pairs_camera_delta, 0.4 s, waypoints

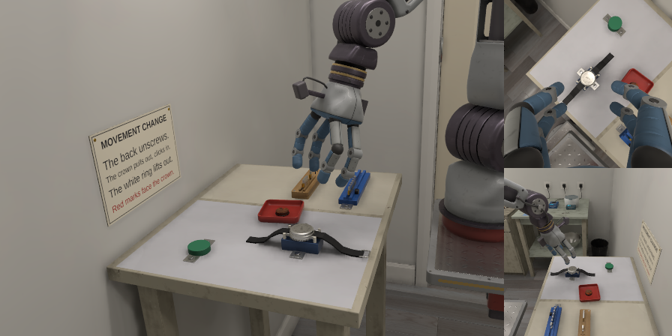R 116 2 787, -26 95 19, -38 -28 88, 70, tips 19 -43 146, 18 43 146, -18 43 146, -18 -43 147. Camera 417, -9 -94 -33

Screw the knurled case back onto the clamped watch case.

done
